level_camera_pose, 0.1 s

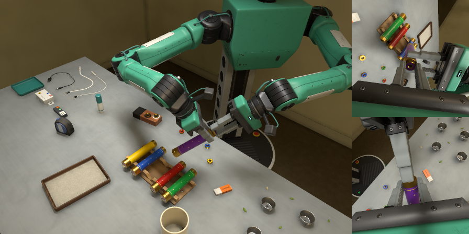R 108 588 605, 61 80 2, 5 -1 -100, 29. L 133 570 606, -79 62 -4, -62 -79 1, 21. Camera 793, 1 65 76, 100 -1 0
R527647401561580502505499400029 L533643402421562496438421501021

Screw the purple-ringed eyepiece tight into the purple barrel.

R527647401561579502505499400000 L533642401421562496444431545016
